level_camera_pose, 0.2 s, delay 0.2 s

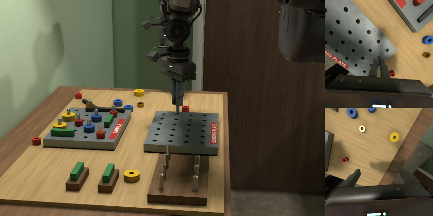R 31 404 1583, 0 100 0, -40 0 92, 110. L 45 446 1348, 0 100 0, -54 0 84, 8. Base. Camera 523, 0 33 94, 100 0 0
R508601646500600500460500592110 L511611587500600500446500584008 B500500500

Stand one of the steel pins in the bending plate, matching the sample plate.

L511616587500600500446500584000
